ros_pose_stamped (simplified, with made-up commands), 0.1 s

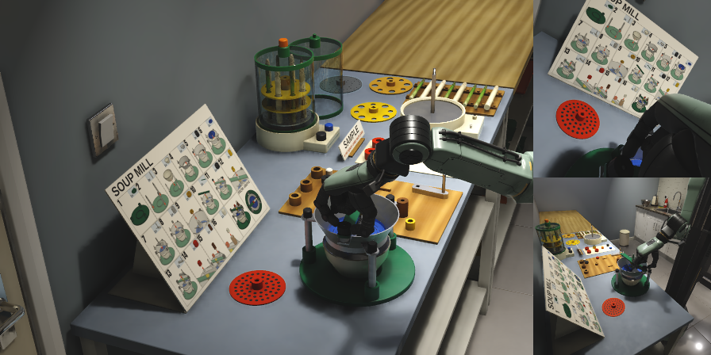R 523 230 168, 3 -1 -100, 98 -20 3, 16, tips 23 31 128, 23 80 130, 8 53 79, -14 50 70. Base. Camera -67 1457 1059, 46 -74 -49, -86 -50 -6
pose: {position: {x: 0.5235, y: 0.2299, z: 0.1678}, orientation: {x: 0.775, y: 0.632, z: 0.007, w: 0.011}}
gripper: {position: 0.0161}
thumb: {thumb_x: 0.0227, thumb_y: 0.0312, thumb_z: 0.1284}
index: {index_x: 0.0233, index_y: 0.0799, index_z: 0.1301}
middle: {middle_x: 0.0084, middle_y: 0.0530, middle_z: 0.0788}
ring: {ring_x: -0.0137, ring_y: 0.0504, ring_z: 0.0699}
base: {forward: 0.0000, left: 0.0000, turn_left: 0.000}

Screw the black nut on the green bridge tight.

pose: {position: {x: 0.5246, y: 0.2301, z: 0.1673}, orientation: {x: 0.685, y: 0.729, z: 0.011, w: 0.008}}
gripper: {position: 0.0164}
thumb: {thumb_x: 0.0227, thumb_y: 0.0309, thumb_z: 0.1279}
index: {index_x: 0.0233, index_y: 0.0800, index_z: 0.1300}
middle: {middle_x: 0.0079, middle_y: 0.0532, middle_z: 0.0857}
ring: {ring_x: -0.0137, ring_y: 0.0490, ring_z: 0.0779}
base: {forward: -0.0001, left: 0.0000, turn_left: 0.000}
